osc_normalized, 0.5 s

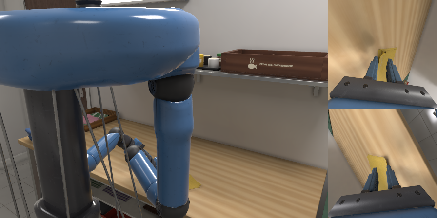R 376 -22 68, 58 -35 -74, -63 38 -68, 26. L 501 180 64, 57 -37 -73, 62 -38 68, 26. Base. Camera -496 -552 724, 81 51 -30, 53 -85 -2

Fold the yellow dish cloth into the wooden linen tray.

[0.193, -0.104, 0.119, -0.042, 0.204, 0.387, 0.35, -0.045, -0.051, 0.098, -0.119, 0.193, 0.355, 0.26, 0.000, 0.000, 0.000]
